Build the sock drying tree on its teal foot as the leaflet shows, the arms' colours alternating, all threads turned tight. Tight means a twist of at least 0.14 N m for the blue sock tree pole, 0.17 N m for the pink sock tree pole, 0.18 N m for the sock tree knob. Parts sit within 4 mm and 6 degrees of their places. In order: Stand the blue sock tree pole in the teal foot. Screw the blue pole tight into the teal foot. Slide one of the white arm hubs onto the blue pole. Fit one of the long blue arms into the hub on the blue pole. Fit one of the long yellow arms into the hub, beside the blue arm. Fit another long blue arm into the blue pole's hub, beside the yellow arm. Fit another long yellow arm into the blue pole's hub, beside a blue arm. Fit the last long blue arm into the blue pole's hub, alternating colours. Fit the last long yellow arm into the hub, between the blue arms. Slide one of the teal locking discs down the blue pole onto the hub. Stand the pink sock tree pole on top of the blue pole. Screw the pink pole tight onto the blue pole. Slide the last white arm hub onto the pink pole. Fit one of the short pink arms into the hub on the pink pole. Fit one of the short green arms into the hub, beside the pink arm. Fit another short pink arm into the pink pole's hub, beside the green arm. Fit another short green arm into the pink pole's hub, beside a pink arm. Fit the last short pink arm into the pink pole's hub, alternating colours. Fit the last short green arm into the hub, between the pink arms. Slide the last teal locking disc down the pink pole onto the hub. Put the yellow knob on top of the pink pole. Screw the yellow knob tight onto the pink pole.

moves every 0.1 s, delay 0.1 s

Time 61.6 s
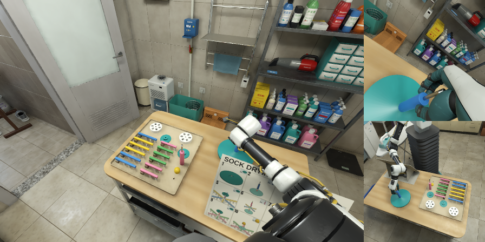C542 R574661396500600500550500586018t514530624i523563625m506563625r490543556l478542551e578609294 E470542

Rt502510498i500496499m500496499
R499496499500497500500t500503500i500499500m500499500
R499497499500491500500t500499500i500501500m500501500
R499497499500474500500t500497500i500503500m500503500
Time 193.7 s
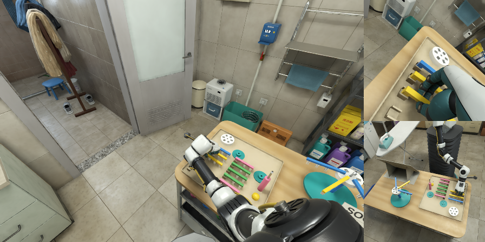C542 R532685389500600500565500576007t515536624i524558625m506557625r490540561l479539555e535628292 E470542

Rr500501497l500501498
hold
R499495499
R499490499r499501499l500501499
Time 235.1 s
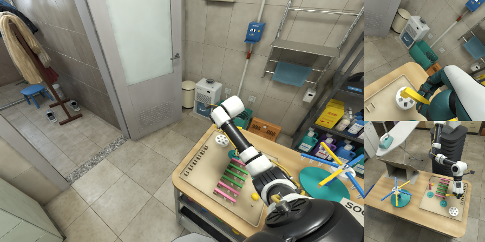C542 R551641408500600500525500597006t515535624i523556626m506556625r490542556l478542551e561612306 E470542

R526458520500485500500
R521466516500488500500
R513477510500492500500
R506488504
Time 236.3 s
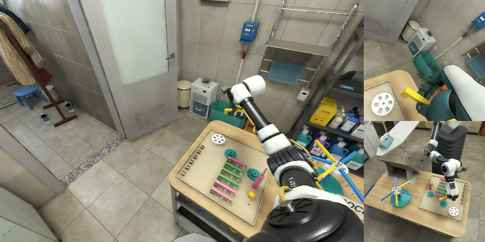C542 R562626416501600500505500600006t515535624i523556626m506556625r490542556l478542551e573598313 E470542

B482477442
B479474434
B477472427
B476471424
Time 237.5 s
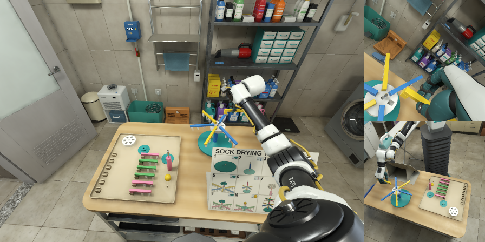C542 R560626416500600501505499600006t515535624i523556626m506556625r490542556l478542551e568598314 E470542

hold
hold
hold
hold
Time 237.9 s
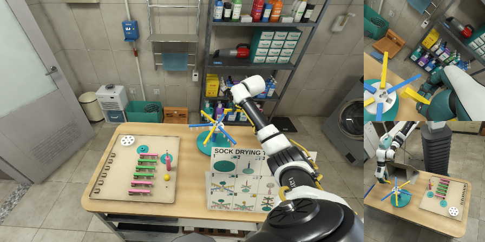C542 R561626416500600500505500600006t515535624i523556626m506556625r490542556l478542551e571598313 E470542

hold
hold
hold
Rt502524491i498486495r500501500
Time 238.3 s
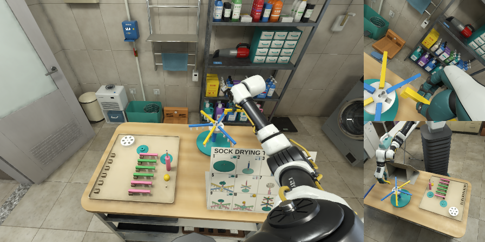C542 R561626416500600500505500600006t515535624i523556626m506556625r490542556l478542551e570598314 E470542

hold
hold
R496513499500499498500
R493528499500499497500
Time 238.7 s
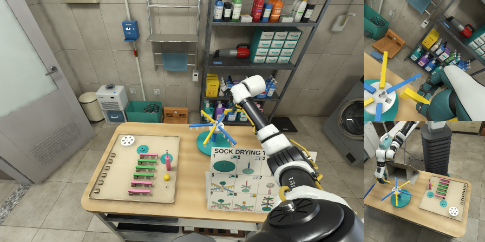C542 R561626416500600500505500600006t514535624i523556626m506556625r490543556l478542551e570598314 E470542

R491540499499498496500
R493541500500499496500
R496534500500499497500
R500524499
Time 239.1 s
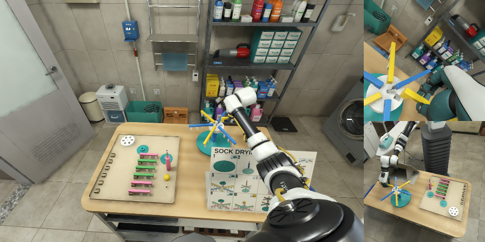C542 R559641416505600500503500600006t514535624i523556626m506556625r490543556l478542551e564604313 E470542

R501510498
hold
hold
hold
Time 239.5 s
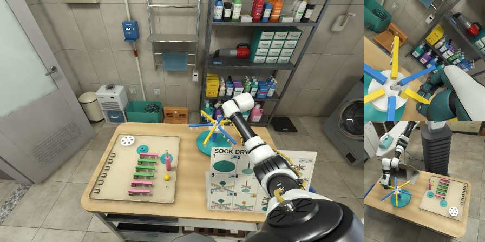C542 R559646416506600500503500600006t514535624i523556626m506556625r490543556l478542551e562606312 E470542

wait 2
R501500499501502503500
R501502499501504505500
R501504498501504505500
R500503498
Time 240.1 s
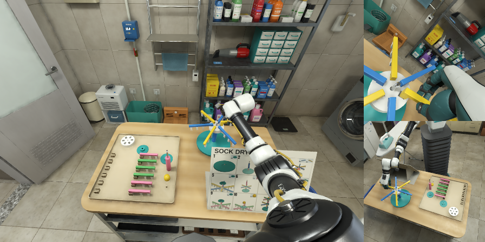C542 R559647416502600500505500600006t514535624i523556626m506556625r490543556l478542551e563606311 E470542

R499502498
R499502499
R499501499
hold
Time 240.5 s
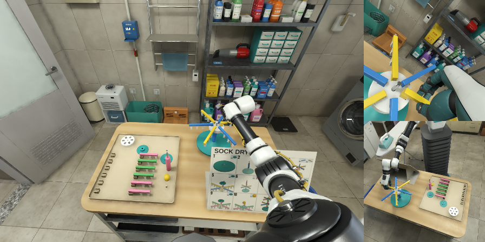C542 R559648416500600501507499600006t514535624i523556626m506556625r490543556l478542551e563607311 E470542

hold
hold
hold
R499501498
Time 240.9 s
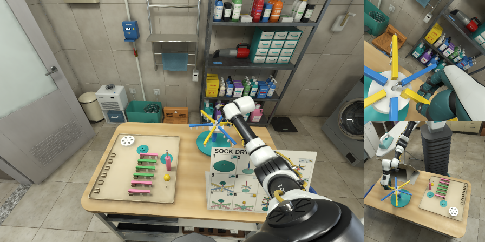C542 R559649416500600501507499600006t514535624i523556626m506556625r490543556l478542551e563607311 E470542

R500504498
R500505498
R500504499
hold
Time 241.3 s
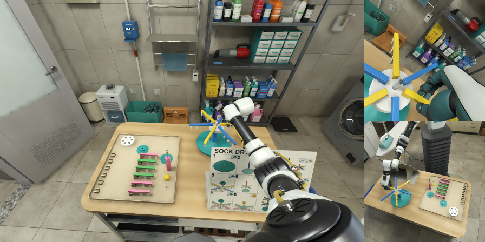C542 R559651416500600501507499600006t514535624i523556626m506556625r490543556l478542551e562607311 E470542

hold
hold
Rt503519493i499490496m500491496
Rt501506498i500497499m500497499
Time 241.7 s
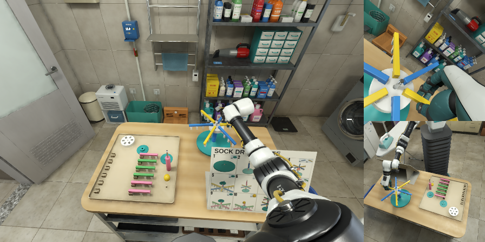C542 R559651416500600501507499600006t514535624i523556626m506556625r490543556l478542551e562608311 E470542

Rt500499500i500501500m500501500
Rt500497500i499503500m499503500
Rt500496500i499505500m500505500
Rt500484499i500517499m500516499r500498503l501498504
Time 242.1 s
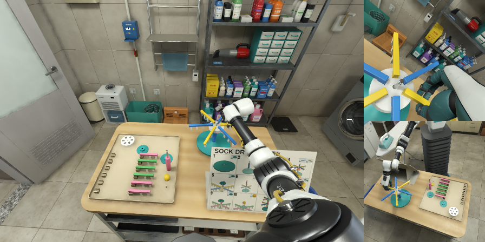C542 R559651416500600501507499600012t514532624i523558626m506559626r490543556l478542551e562608311 E470542

Rt501488500i500515499m500514499r500497504l500499503
Rt501493500i500510499r500498506l500498505
Ri500502500m500502500l500500503
Rl500500503
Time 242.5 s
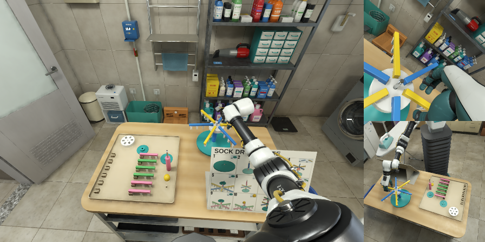C542 R559651416500600501507499600039t515520624i523574625m506574625r490540562l478540556e562608311 E470542

Rr500500502l501500502
Rr500500502
Rr500500502l501500501
Rr500500502l500500501
R499497498
R499493498l500499501
R499486498
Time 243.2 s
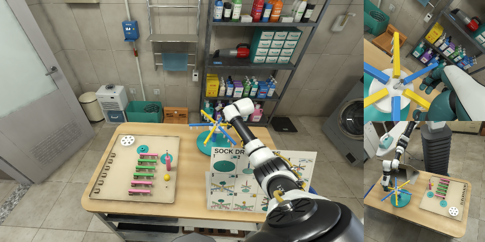C542 R559651416500600501507499600038t515520624i523573625m506573625r490540566l478540559e562607311 E470542

R498471499500499500500
R495460497500497500500
R482464492500491500500
R467478485500484500500
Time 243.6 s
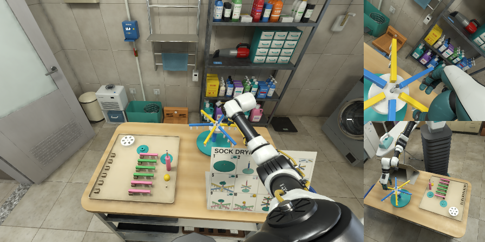C542 R559642416500600501505499600038t515520624i523573625m506573625r490540566l478539560e565605311 E470542

R457491482499480500500
R455497481499479500500
R455502482499479500500
R456506482500479500500
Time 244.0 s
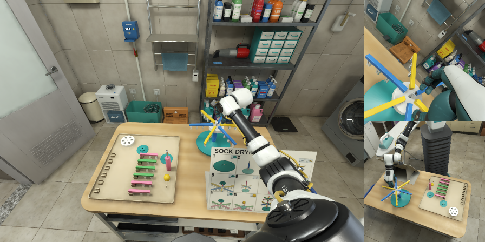C542 R544637410501600500482500598038t515520624i523573625m506573625r490540566l478539560e565607310 E470542

R455511481500478501500
R455516481500478501500
R456520481500479501500
R455524481500479500500
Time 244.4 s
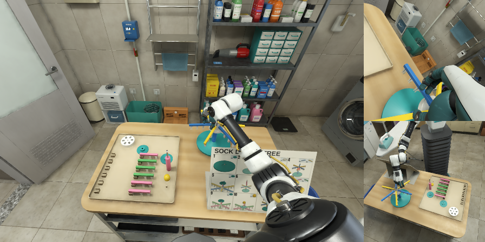C542 R528642404500600501455500589038t515520624i523573625m506573625r490540566l478539560e560612307 E470542

R455526481500479500500
R456526482500479500500
R456526482500479501500
R456525482500479501500
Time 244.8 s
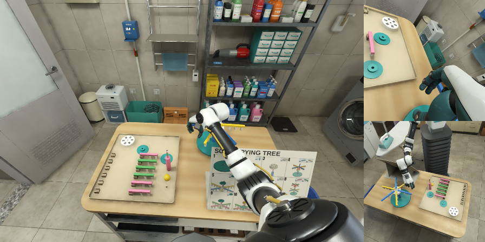C542 R510652397500600500432500573038t515520624i523573625m506573625r490540566l478539560e549618305 E470542

R456526481500478500500
R458525482500479500500
R464521484500482500500
R473514488500487500500
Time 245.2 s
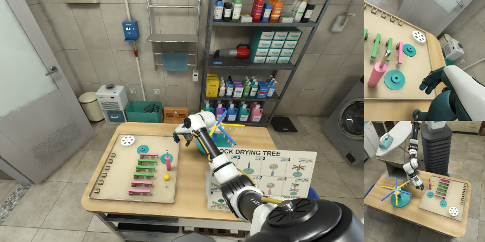C542 R492664390500600500412500548038t515520624i523573625m506573625r490540566l478539560e534621304 E470542

R485507493
hold
hold
hold
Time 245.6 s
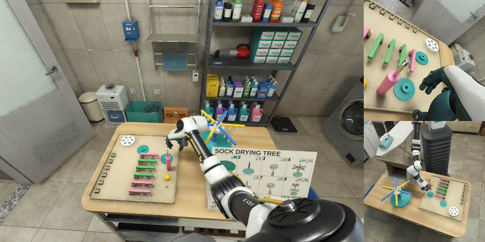C542 R487667388500600500408500540038t515520624i523573625m506573625r490540566l478539560e531621304 E470542

hold
B500500501
B501499510
B502498524
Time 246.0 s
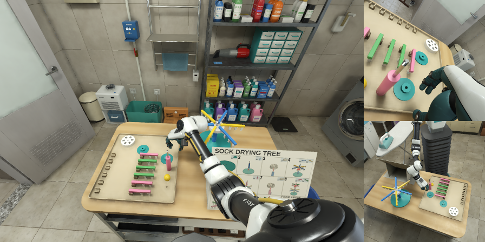C542 R487667388500600500408500540038t515520624i523573625m506573625r490540566l478539560e531621304 E470542

B503498532
B503499527
hold
hold
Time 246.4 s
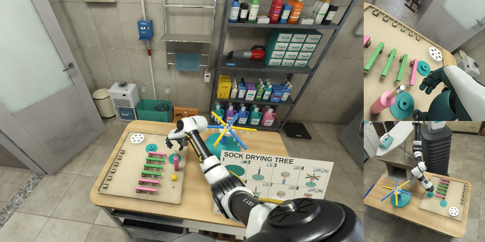C542 R487667388500600500408500540038t515520624i523573625m506573625r490540566l478539560e531621303 E470542

hold
hold
hold
hold
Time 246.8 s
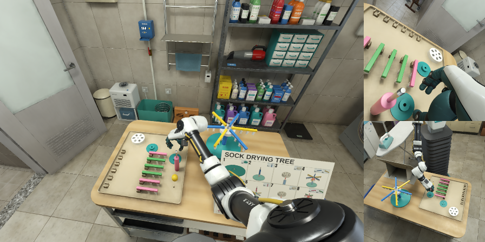C542 R487667388500600500408500540038t515520624i523573625m506573625r490540566l478539560e531622304 E470542

hold
hold
hold
R498513499
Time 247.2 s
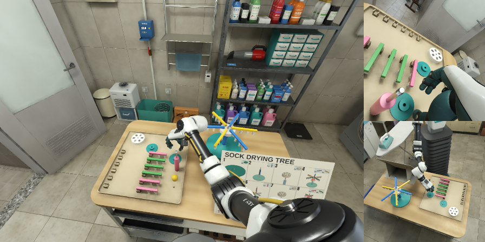C542 R487667388500600500409500540038t515520624i523573625m506573625r490540566l478539560e531621304 E470542

R496529500500499500500
R496536499
R498529499
R500517499
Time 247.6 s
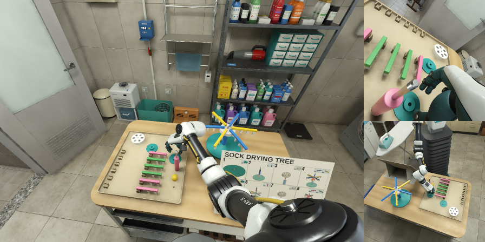C542 R486678388500600500408500539038t515520624i523573625m506573625r490540566l478539560e528621305 E470542

R500506499
hold
hold
R499509498
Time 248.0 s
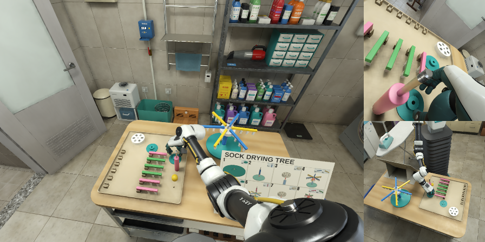C542 R486681389500600500408500540038t515520624i523573625m506573625r490540566l478539560e527621305 E470542

R499520498
R499523498
R500517499
R500508499
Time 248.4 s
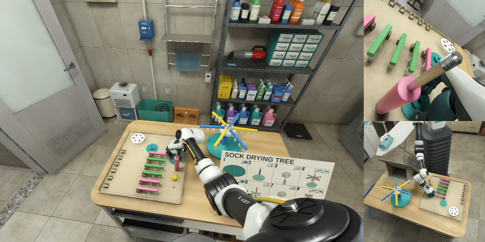C542 R485688388500600500408500539038t515520624i523573625m506573625r490540566l478539560e525620306 E470542

R500502499
hold
Ri501500500
hold
Rt500504500i500495500m500496500
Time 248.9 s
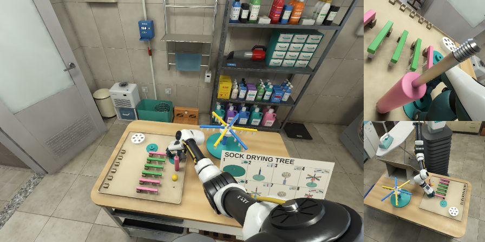C542 R485690389500600500408500540038t515520624i524573625m506573625r490540566l478539560e525620307 E470542

hold
Rt500504500i500495500m500496500
Rt500504500i500495500m500496500
Rt500504500i500495500m500496500
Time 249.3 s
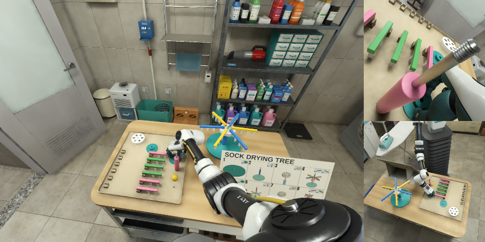C542 R485690389500600500408500540029t515524624i524568626m506568625r490540566l478539560e524620307 E470542

Rt500504500i500495500m500496500
Rt500499500i500494500m500496500
Rt500499500i500499500m500496500
Rt500505499i499497499m500499500
Rt501513497i499495498m500498498r500500498l500501498
Rt502519495i499492497m500495497r500500497l501500497
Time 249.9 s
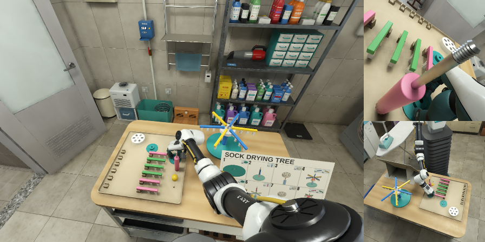C542 R485690389500600500408500540024t515525624i524564626m506564625r490540566l478539559e525620306 E470542

Rt502518495i499491497m500493497r500500497l501501497
Rr500500497l501501497
Rr500500497
Rr500500497l500500498
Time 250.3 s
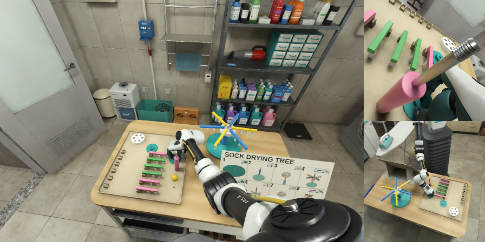C542 R485690389500600500408500540022t515527624i524564625m506564625r490540562l479540556e524620306 E470542

Rr500500497l500500498
hold
Rr500501498l500501498
hold
hold
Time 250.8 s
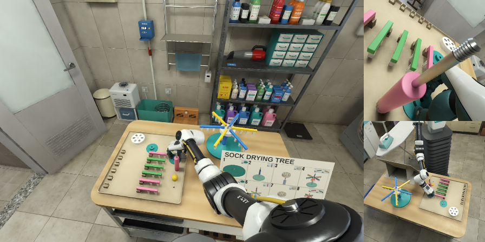C542 R486690389500600500408500540022t515527624i524564625m506564624r490541558l478541552e525620306 E470542

R500496499r500501499l500501499
R500491499
R500479499
R501463499r499501499
R508452502500503500500
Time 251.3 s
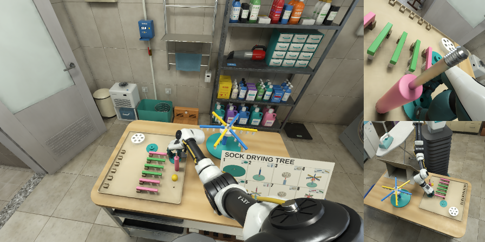C542 R486687388500600500408500540022t515527624i524564625m506564625r490542557l478542551e526620305 E470542

R521449506500506500500
R532451511500509500500
R538453513500510500500
R541455514499511500500
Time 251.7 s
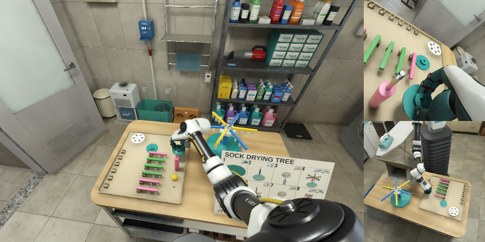C542 R493669391500600501411500546022t515527624i524564625m506564625r490542556l478542551e535621305 E470542

R543457514499512500500
R544460515500513500500
R546463516500513500500
R549467517500514500500
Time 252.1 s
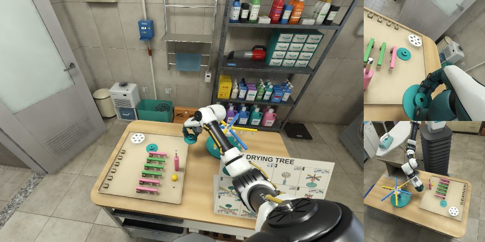C542 R509653396500600500419500559022t515527624i524564625m506564625r490542556l478542551e549616308 E470542

R552470518500514500500
R554475518500515500500
R554479518500515500500
R555481519500515500500
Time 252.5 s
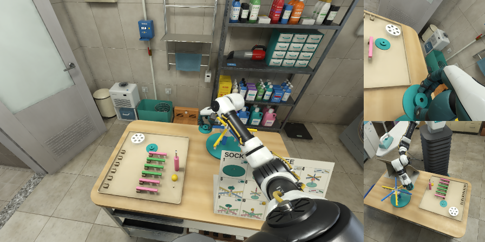C542 R529642403500600500432500573022t515527624i524564625m506564625r490542556l478542551e563607310 E470542

R556481519500515500500
R556481519501516499500
R555482519501516499500
R549484516500514499500
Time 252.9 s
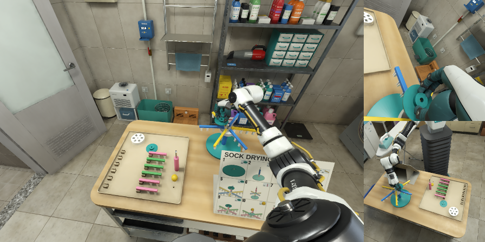C542 R553634412500600500451500587022t515527624i524564625m506564625r490542556l478542551e574596313 E470542

R539487513500511500500
R525491507500507500500
R512495503
R503497500501501499500
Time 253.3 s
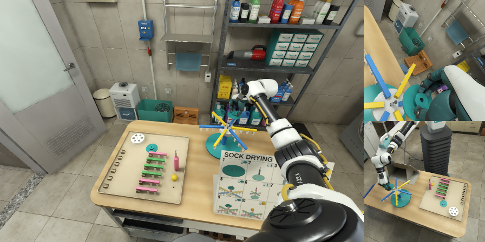C542 R566631416499600500462500593022t515527624i524564625m506564625r490542556l478542551e574592315 E470542

hold
hold
R492501493499500500500
R485505487499500501500
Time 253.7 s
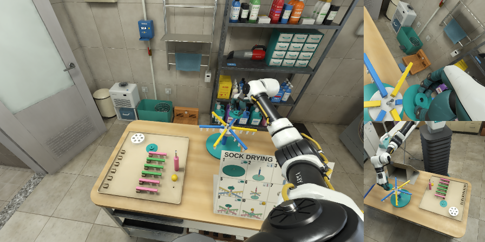C542 R567631417500600500463500593022t515527624i524564625m506564625r490542556l478542551e575592315 E470542

R479512483498500502500
R478517483498500502500
R484518488499500502500
R493514494
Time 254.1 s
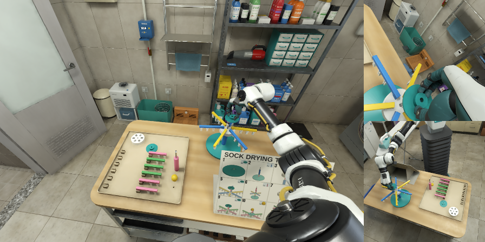C542 R559636411498600498463501593022t515527624i524564625m506564625r490542556l478542551e577596310 E470542

R498507498
R499503498
hold
hold
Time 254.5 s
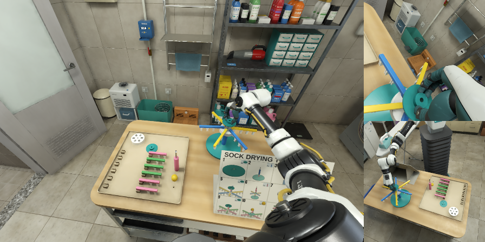C542 R559640411497600498463501593022t515527624i524564625m506564625r490542556l478542551e576597310 E470542

hold
hold
R499502499
R499506499
R499509498
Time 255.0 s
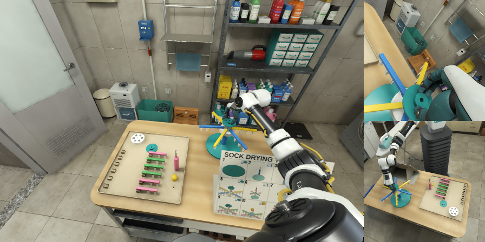C542 R559641411497600498463501593022t515527624i524564625m506564625r490542556l478542551e576598310 E470542

R500508498
hold
R499501499
hold
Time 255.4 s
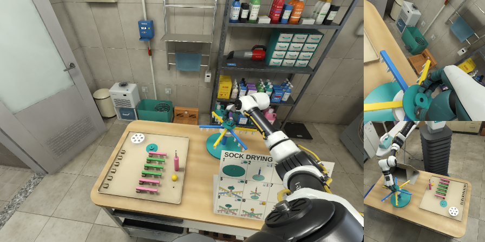C542 R559644411497600498463501593022t515527624i524564625m506564625r490542556l478542551e575599309 E470542

hold
hold
R499502499
R499506498
R500507498
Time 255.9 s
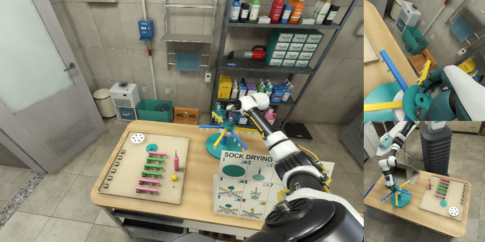C542 R559644411497600498463501593022t515527624i524564625m506564625r490542556l478542551e575599309 E470542

R500505499
hold
hold
hold
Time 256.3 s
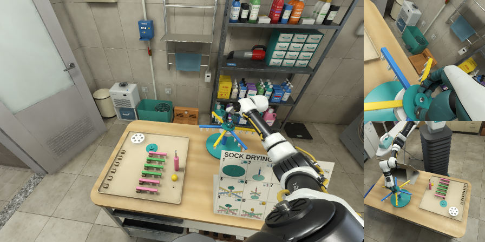C542 R559647411497600498463501593022t515527624i524564625m506564625r490542556l478542551e574600309 E470542

Rt501512497i499493498m500495498
Rt500504499i499498499m500498499
Rt500499500i500501500m500501500
Rt500497500i500503500m500503500
Rt500495500i500505500m500505500
Rt500494500i500508500m500508500r500500503l501498503
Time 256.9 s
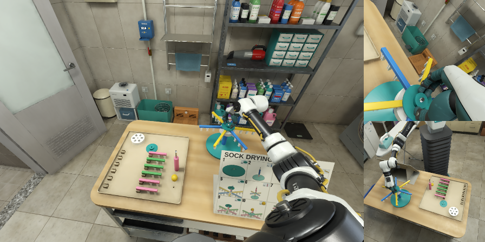C542 R559647411497600498463501593026t515525624i524566625m506566625r490542556l478542551e574600309 E470542

Rt500497500r500499504l500499503
Rr500498507l500498505
Rl500499503
R499493498r500499505l500500503
